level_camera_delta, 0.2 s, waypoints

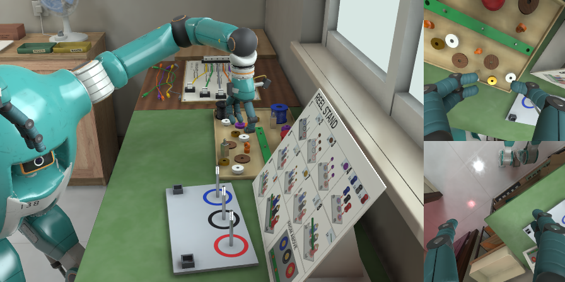R -353 348 617, 0 100 0, 54 0 84, 126, tips 0 -75 146, 12 74 147, -12 74 147. L 73 517 1080, 0 100 -1, 37 -1 -93, 50, tips 0 34 131, 12 -33 132, -12 -33 132. Base. Camera 628, -1 46 89, 100 2 0

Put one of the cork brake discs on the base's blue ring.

L504517508500500500499t500500500i500500500m500500500 B500500500
